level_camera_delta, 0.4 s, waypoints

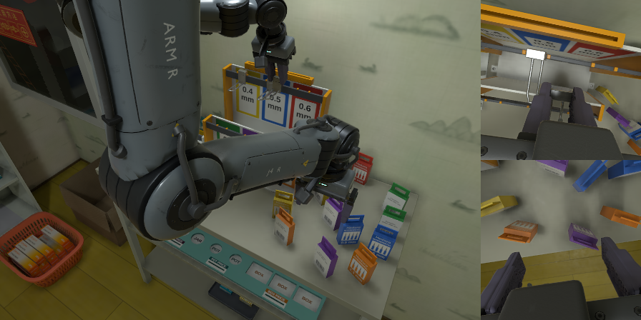R 179 562 494, 7 99 12, 85 0 -52, 94. L 96 405 816, 19 93 30, 85 0 -53, 25. Base. Camera 753, -1 65 76, 100 1 0

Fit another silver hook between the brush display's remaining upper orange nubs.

R500500500500500500500 L569501498502500499495
